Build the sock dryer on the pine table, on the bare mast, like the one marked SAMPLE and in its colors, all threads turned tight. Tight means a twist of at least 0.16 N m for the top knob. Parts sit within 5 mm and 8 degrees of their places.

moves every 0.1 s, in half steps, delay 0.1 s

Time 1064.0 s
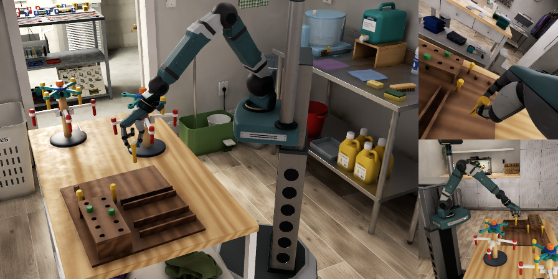C528 R430693622504598479402500481009t515529624i515562626m506544563e517589674

R509434608502520498500
R510438614502520498500
R510442618502522500500
R509444618500524500500
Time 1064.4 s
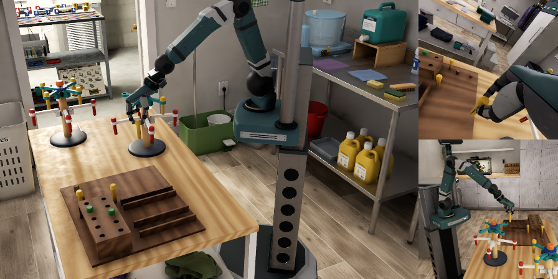C528 R432679644501598478400500495009t515529624i515562626m506544563e531582685

R509446618500524500500
R509446620502526500500
R509446622502526498500
R507446623502528498500
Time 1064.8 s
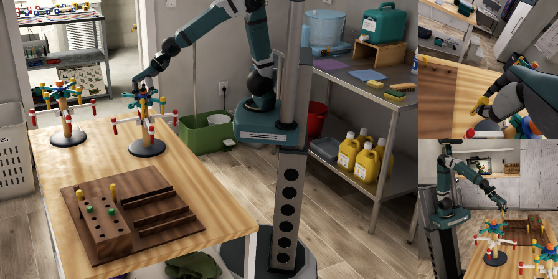C528 R434668668498598478401501513009t515529624i515562626m506544563e544579691

R507446623502528500500
R509446622502528500500
R510446624502528500500
R509450622502528500500
